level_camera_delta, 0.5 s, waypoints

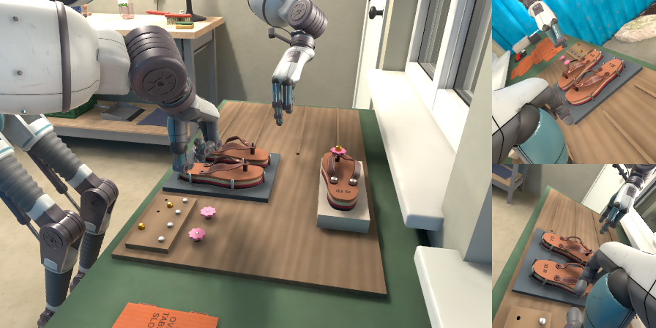R -96 356 670, 0 100 -1, 48 1 88, 11, tips 24 35 133, 26 80 135, 9 54 93. L 103 362 979, 1 100 -1, 35 1 93, 47, tips 21 -12 154, 21 -104 155, 9 -54 93. Base. Camera 464, 0 47 88, 100 0 0

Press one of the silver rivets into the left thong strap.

R482512466500513500498t500501500i501497499m500500500 L500500500500500500501t500500500i501500500m500500500 B500500500
